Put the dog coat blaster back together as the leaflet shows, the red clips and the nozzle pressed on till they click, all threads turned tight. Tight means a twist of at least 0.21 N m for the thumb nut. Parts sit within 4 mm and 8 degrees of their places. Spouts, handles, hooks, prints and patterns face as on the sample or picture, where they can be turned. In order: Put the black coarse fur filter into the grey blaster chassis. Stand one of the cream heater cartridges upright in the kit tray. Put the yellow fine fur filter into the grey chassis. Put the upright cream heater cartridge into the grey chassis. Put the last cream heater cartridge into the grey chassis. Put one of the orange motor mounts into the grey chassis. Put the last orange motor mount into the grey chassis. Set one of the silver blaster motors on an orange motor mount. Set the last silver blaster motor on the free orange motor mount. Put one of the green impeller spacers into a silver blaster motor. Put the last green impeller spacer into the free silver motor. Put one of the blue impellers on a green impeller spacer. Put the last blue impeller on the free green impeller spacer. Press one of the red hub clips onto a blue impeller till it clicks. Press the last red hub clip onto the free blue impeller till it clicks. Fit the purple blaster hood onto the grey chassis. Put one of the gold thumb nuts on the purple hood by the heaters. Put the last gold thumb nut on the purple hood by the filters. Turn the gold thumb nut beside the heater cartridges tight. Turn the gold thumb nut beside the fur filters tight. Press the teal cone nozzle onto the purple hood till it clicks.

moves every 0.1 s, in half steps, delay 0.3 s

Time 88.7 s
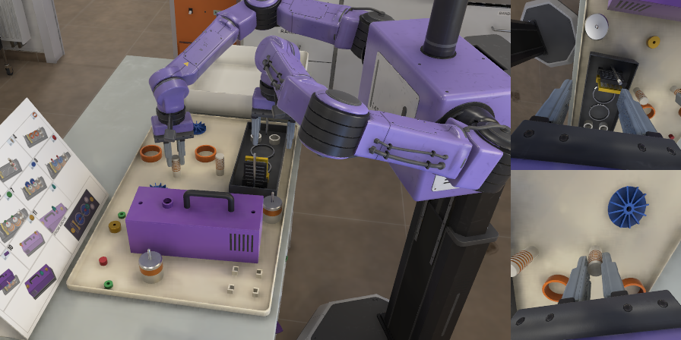C538 R452708521500600500404500472021e504628582 L512680505500600500401500513067e532613425

R563412545500510500500e545466575
R585420560500512500500
R601446572500514498500
R609468578502516498500
R615488580502518498500
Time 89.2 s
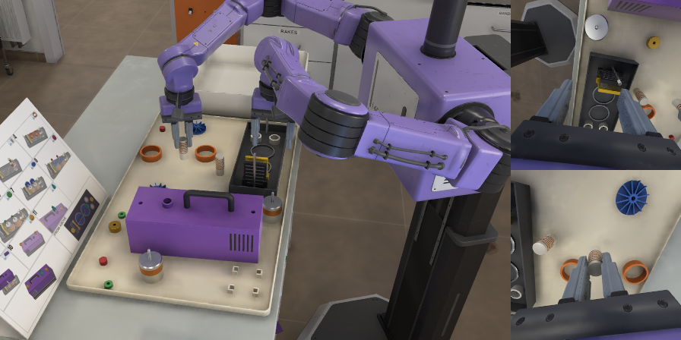C538 R461693528499600499403499476021e511622593 L512680505500600500401500513067e532613425

R617496580502518498500
R619498580500518498500
R617500580500516498500
R607500574500516498500
R591502564502514498500
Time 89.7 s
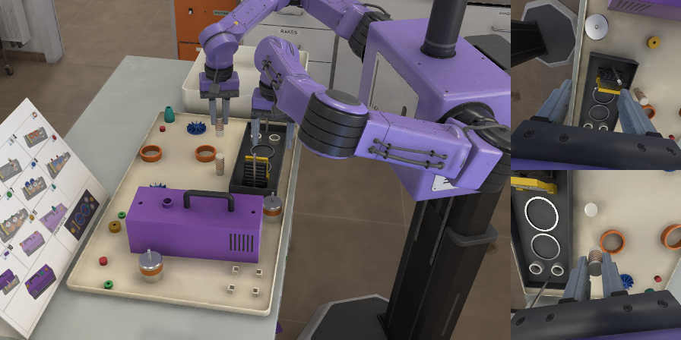C538 R484689544499600500401499488021e530625614 L512680505500600500401500513067e532613425

R567502545502510498500
R543508529502506498500 L500500498
R522524514
R510540508
R504544502
